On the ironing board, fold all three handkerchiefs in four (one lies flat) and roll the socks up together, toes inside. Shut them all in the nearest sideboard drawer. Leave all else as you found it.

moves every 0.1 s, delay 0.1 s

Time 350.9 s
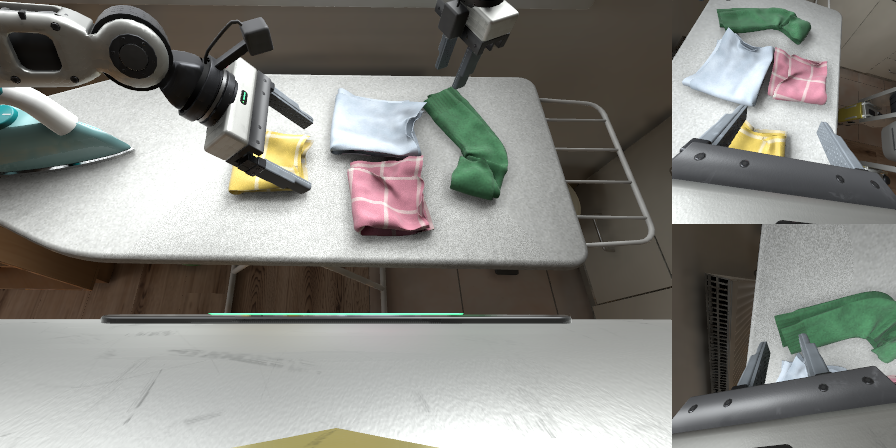C566 R549599364500600499542499409042e587530304 L491592317567574499499500400098e391529290 E500566

hold
hold
R500502499
R500505499499500500497
R500508499498499499500
R500511499497498499497
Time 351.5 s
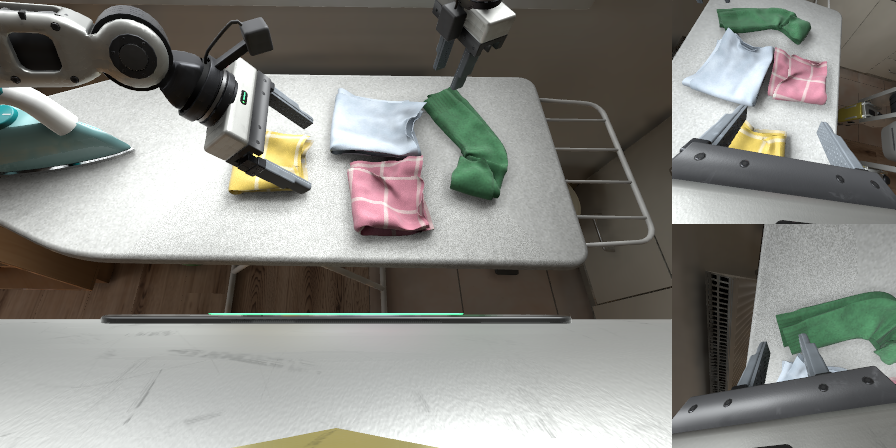C566 R549600364500600499543499410040e586531304 L491592317567574499499500400098e391529290 E500566

R500512499497498499500
R500512499498499499500
R500509499499499499500
R499506500499499499500
R499503500
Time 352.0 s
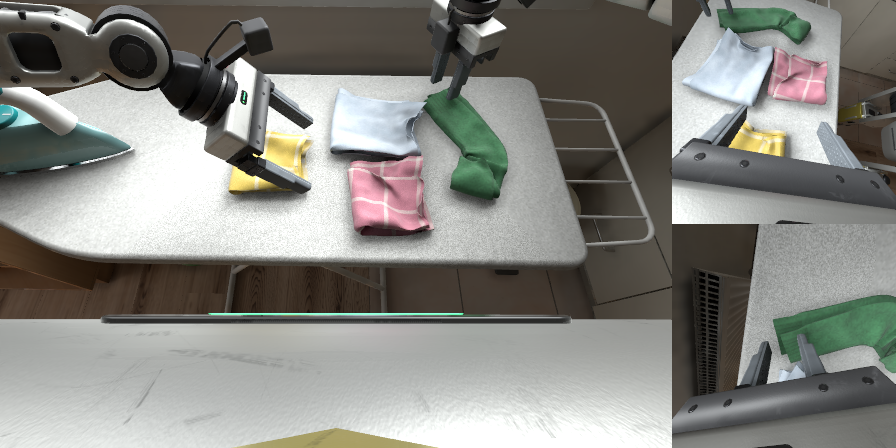C566 R549606363502600495545494411037e583534305 L491592317567574499499500400098e391529290 E500566

hold
hold
hold
hold
R500501501
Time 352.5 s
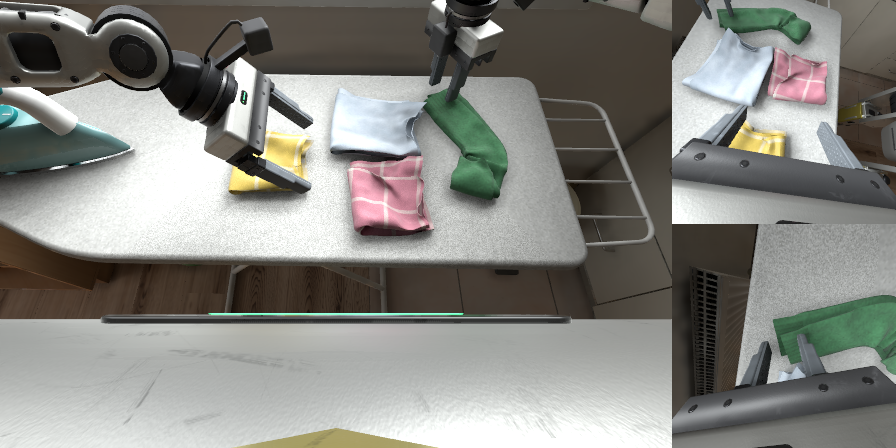C566 R549607363503600494546493411037e582534306 L491592317567574499499500400098e391529290 E500566

R500502501
R500503500
R500504500
R500505500
R500505500
